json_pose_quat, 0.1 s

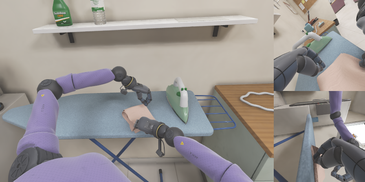R 524 269 898, 42 65 -63, -48 76 45, 0, tips 17 37 105, 26 43 106, 7 43 106. L 617 333 953, 8 -5 -100, -82 57 -9, 0, tips 17 -41 104, 26 -44 107, 7 -44 107. Camera 143 -130 1420, 58 63 -51, 72 -70 -5
{"right": {"position": [0.524, 0.269, 0.898], "rotation": [0.296, -0.165, 0.889, 0.309], "gripper": 0.000, "thumb": [0.017, 0.037, 0.105], "index": [0.026, 0.043, 0.106], "middle": [0.007, 0.043, 0.106]}, "left": {"position": [0.617, 0.333, 0.953], "rotation": [0.024, -0.462, 0.886, -0.038], "gripper": 0.000, "thumb": [0.017, -0.041, 0.104], "index": [0.026, -0.044, 0.107], "middle": [0.007, -0.044, 0.107]}}

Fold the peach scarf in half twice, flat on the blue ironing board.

{"right": {"position": [0.524, 0.269, 0.895], "rotation": [0.296, -0.166, 0.889, 0.306], "thumb": [0.018, 0.047, 0.101], "index": [0.026, 0.034, 0.102], "middle": [0.007, 0.037, 0.104]}, "left": {"position": [0.622, 0.356, 0.953], "rotation": [0.024, -0.462, 0.885, -0.038], "thumb": [0.017, -0.039, 0.103], "index": [0.026, -0.042, 0.106], "middle": [0.007, -0.044, 0.106]}}
